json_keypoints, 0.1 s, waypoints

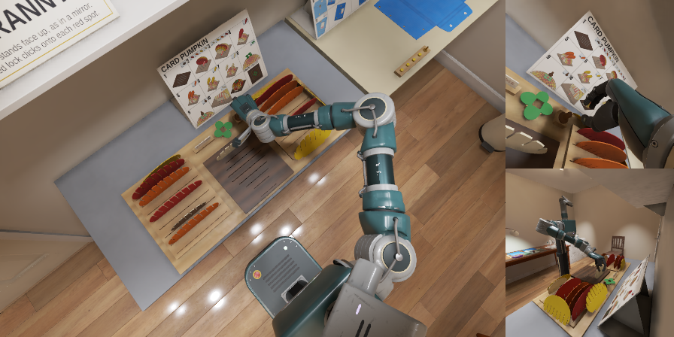R 676 -255 149, 32 -22 -92, 94 0 33, 18, tips 15 30 125, 24 63 125, 6 63 125, -10 40 66, -21 39 60. Base. Camera 271 44 1082, 20 -19 -96, -65 -76 1
{"arm": {"points": [637.8, -229.6, 259.7, 658.2, -255.4, 142.7, 694.2, -255.5, 155.2], "thumb": [14.5, 30.2, 124.8], "index": [23.8, 63.2, 125.4], "middle": [6.0, 63.3, 125.2], "ring": [-10.2, 40.0, 66.1], "little": [-21.3, 38.7, 59.7]}, "base": [0.0, 0.0, 0.000]}

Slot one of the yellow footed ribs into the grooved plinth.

{"arm": {"points": [654.2, -254.0, 255.5, 677.1, -284.0, 140.0, 712.5, -284.3, 153.3], "thumb": [14.7, 30.1, 124.8], "middle": [6.0, 63.4, 125.2], "ring": [-10.3, 40.6, 65.3], "little": [-21.0, 38.7, 59.7]}, "base": [-0.2, -0.1, 0.000]}
